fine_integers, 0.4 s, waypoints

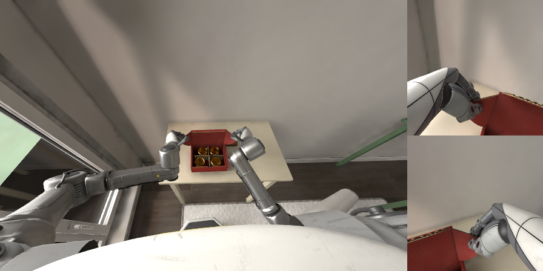R 566 -221 187, 44 37 -82, 71 -70 6, 0, tips 17 43 133, 25 55 135, 6 58 134, -11 47 60. L 584 55 186, 44 -50 -75, -79 -61 -6, 0, tips 17 -42 133, 24 -55 135, 6 -57 135, -11 -46 60. Base. Head -6 53. Camera 128 -6 799, 60 -6 -80, -10 -99 0
56629,-22083,18735,-26095,-11185,-8601,0,1731,4267,13338,2504,5544,13524,593,5800,13442,-1069,4686,6015,58392,5483,18624,24257,-12226,9549,0,1722,-4215,13344,2443,-5509,13525,649,-5730,13477,-1070,-4626,6007,0,0,0,-1011,9188

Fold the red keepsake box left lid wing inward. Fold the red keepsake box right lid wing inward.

55265,-20046,18684,-27429,-8736,-8979,0,1828,6261,12510,2275,4413,13061,563,4714,12850,-1067,4624,6051,56713,3557,18586,25598,-9880,10478,0,1624,-6224,12491,2254,-4431,13061,571,-4672,12945,-1065,-4544,6067,-12,32,-4,-1011,9186
